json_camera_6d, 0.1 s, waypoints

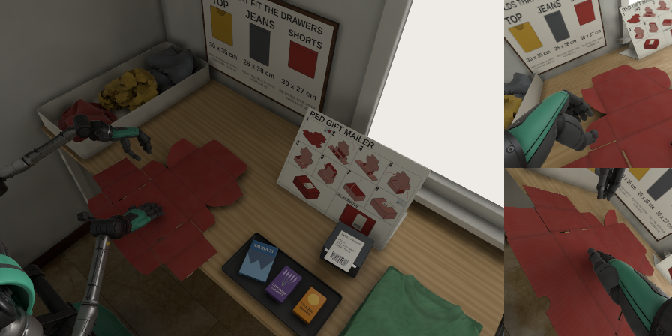R -377 212 1247, -1 65 76, 35 -71 61, 30, tips 55 104 74, 27 144 96, 5 153 102, -17 145 97, -40 123 85. L -384 -50 1329, 33 72 61, -70 62 -36, 26, tips 15 -26 124, 21 -68 126, 4 -68 126, -12 -68 121, -27 -70 109. Base. Camera 1854, 1 -65 -76
{"right": {"position": [-0.377, 0.212, 1.247], "rotation": [-0.935, -0.275, 0.222, 0.354, -0.709, 0.610], "gripper": 0.030, "thumb": [0.055, 0.104, 0.074], "index": [0.027, 0.144, 0.096], "middle": [0.005, 0.153, 0.102], "ring": [-0.017, 0.145, 0.097], "little": [-0.040, 0.123, 0.085]}, "left": {"position": [-0.384, -0.050, 1.329], "rotation": [0.635, 0.308, -0.709, -0.701, 0.617, -0.359], "gripper": 0.026, "thumb": [0.015, -0.026, 0.124], "index": [0.021, -0.068, 0.126], "middle": [0.004, -0.068, 0.126], "ring": [-0.012, -0.068, 0.121], "little": [-0.027, -0.070, 0.109]}, "base": [0.000, 0.000, 0.000]}

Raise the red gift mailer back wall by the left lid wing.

{"right": {"position": [-0.379, 0.219, 1.250], "rotation": [-0.937, -0.274, 0.217, 0.348, -0.680, 0.646], "gripper": 0.016, "thumb": [0.055, 0.104, 0.074], "index": [0.027, 0.145, 0.095], "middle": [0.005, 0.140, 0.115], "ring": [-0.017, 0.144, 0.097], "little": [-0.040, 0.123, 0.085]}, "left": {"position": [-0.382, -0.067, 1.336], "rotation": [0.732, 0.097, -0.674, -0.552, 0.665, -0.503], "gripper": 0.026, "thumb": [0.015, -0.026, 0.124], "index": [0.021, -0.068, 0.126], "middle": [0.004, -0.068, 0.126], "ring": [-0.012, -0.068, 0.122], "little": [-0.027, -0.070, 0.109]}, "base": [0.000, 0.000, 0.000]}
